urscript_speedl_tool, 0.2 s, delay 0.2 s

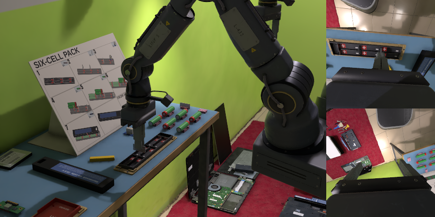R 357 392 1629, 0 100 0, -70 0 -72, 110. L -67 586 1196, 0 100 0, -48 0 -88, 1. Base. Camera 637, 0 37 93, 100 0 0

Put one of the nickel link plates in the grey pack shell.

speedl(in_tool([0.000, 0.000, 0.000, 0.00, 0.00, 0.00]), a=5) # right
rq_move(0) # right
speedl(in_tool([-0.002, -0.002, 0.006, 0.00, 0.00, 0.00]), a=5) # left
rq_move(254) # left
set_base([0.000, 0.000, 0.00])
